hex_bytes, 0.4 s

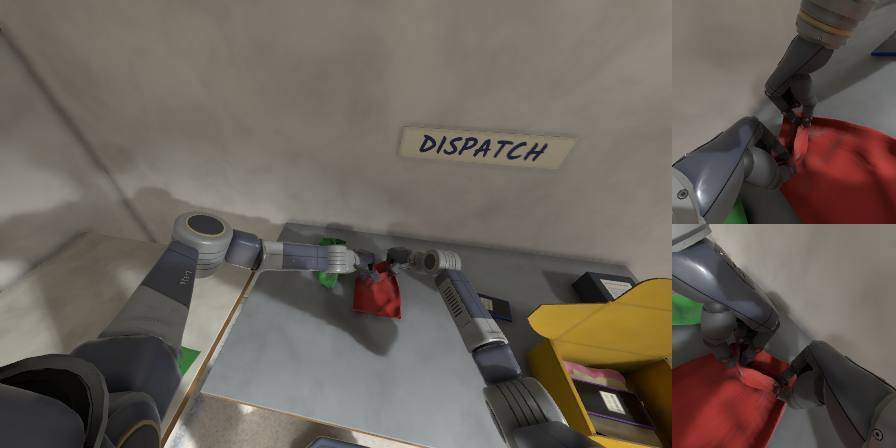R 177 665 495, -18 98 6, -28 -11 95, 0, tips 15 38 125, 16 53 126, 6 45 62, -10 43 56, -22 42 51. L 103 665 477, 16 99 2, -56 11 -82, 0, tips 17 -34 124, 17 -51 125, 7 -45 63, -10 -42 56, -22 -42 51. Base. Head 10 42. Camera 685, 0 67 74, 100 0 0

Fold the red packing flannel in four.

8127D182786E844814FFF80080080080080080080080080080080080080080080080A8268137948327EBFFF800800800800800800800800800800800800800800800800800800800800
